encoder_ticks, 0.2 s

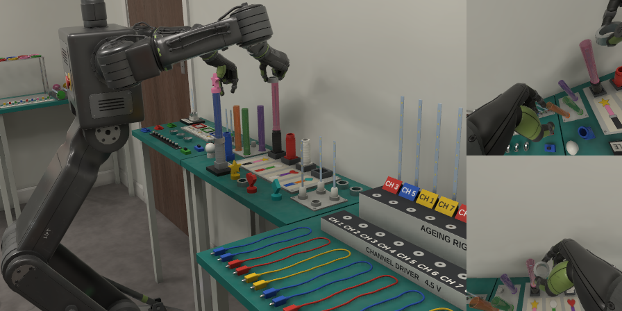R joints 104 17 -104 93 58 -52 116, 573 79 1042, 11 55 -83, 98 -19 0, 17, tips 15 25 124, 16 69 125, 6 45 63, -10 43 56, -22 42 51. L joints 88 56 -86 123 53 -92 88, 473 240 985, 0 0 -100, -92 -39 0, 20, tips 15 -22 124, 15 -72 125, 6 -43 74, -10 -40 66, -21 -39 59. Torso joints 416. Base. Camera -184 -1518 1352, 34 89 -31, 93 -37 -6
3232,2239,862,3103,2712,1460,3366,17,15,25,124,16,69,125,6,45,63,-10,43,56,-22,42,51,3049,2688,1071,3443,2656,1007,3047,20,15,-22,124,15,-72,125,6,-43,74,-10,-40,66,-21,-39,59,416,0,0,2048

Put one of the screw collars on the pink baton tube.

3220,2174,870,3012,2724,1460,3351,2,16,37,121,17,56,122,6,45,63,-10,43,56,-22,42,51,3050,2687,1072,3443,2657,1005,3047,21,15,-23,124,15,-71,125,6,-44,74,-10,-40,66,-21,-39,59,415,0,0,2048
